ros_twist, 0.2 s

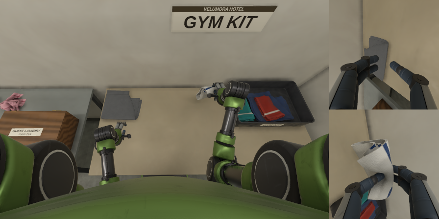R 561 -300 336, 79 3 -61, 62 0 79, 8, tips 0 -7 141, 12 19 146, -12 19 146. L 371 258 186, 67 -7 -74, -74 0 -67, 25, tips 0 21 145, 12 -20 147, -12 -20 146. Base. Head 0 64. Camera 94 1 1028, 44 0 -90, 0 -100 0

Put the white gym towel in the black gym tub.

right_twist: {linear: {x: 0.002, y: 0.001, z: 0.000}, angular: {x: 0.00, y: 0.00, z: 0.00}}
right_gripper: {position: 0.000}
right_thumb: {thumb_x: 0.000, thumb_y: 0.000, thumb_z: 0.000}
right_index: {index_x: 0.000, index_y: 0.000, index_z: 0.000}
right_middle: {middle_x: 0.000, middle_y: 0.000, middle_z: 0.000}
left_twist: {linear: {x: 0.003, y: 0.001, z: -0.001}, angular: {x: 0.00, y: 0.00, z: 0.00}}
left_gripper: {position: 0.024}
left_thumb: {thumb_x: 0.000, thumb_y: 0.000, thumb_z: 0.000}
left_index: {index_x: 0.000, index_y: 0.000, index_z: 0.000}
left_middle: {middle_x: 0.000, middle_y: 0.000, middle_z: 0.000}
cmd_vel: {linear: {x: 0.001, y: -0.261}, angular: {z: 0.00}}
head: {pan: 0.00, tilt: 0.00}
